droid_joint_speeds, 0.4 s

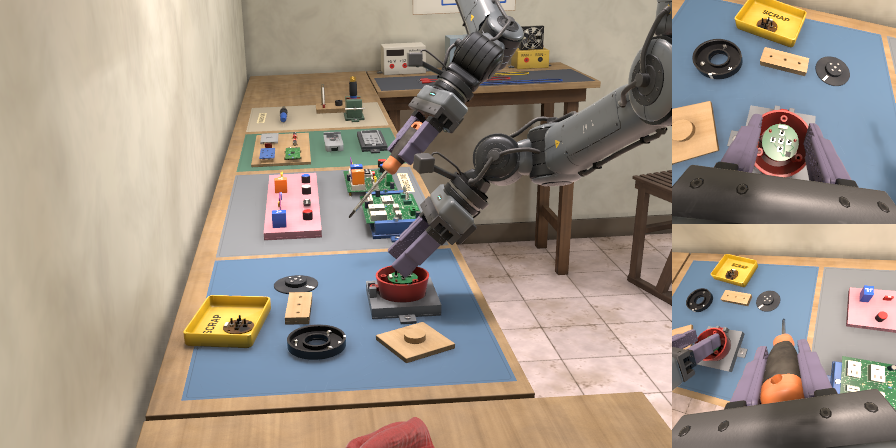R joints 41 54 -126 119 51 -44 -129, 314 -181 187, 67 23 -71, 32 -95 0, 33. L joints 4 13 -79 79 54 -41 -147, 346 23 75, 71 -1 -71, -2 -100 -1, 50. Torso joints 669. Base. Camera 506 1176 544, -5 -94 -33, -100 7 -4

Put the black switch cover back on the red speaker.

[0.00, 0.00, 0.00, 0.00, 0.00, 0.00, 0.00, 0.79, 0.02, 0.10, -0.01, 0.25, 0.10, -0.10, -0.14, 0.04, 0.000, 0.000, 0.000, 0.000]
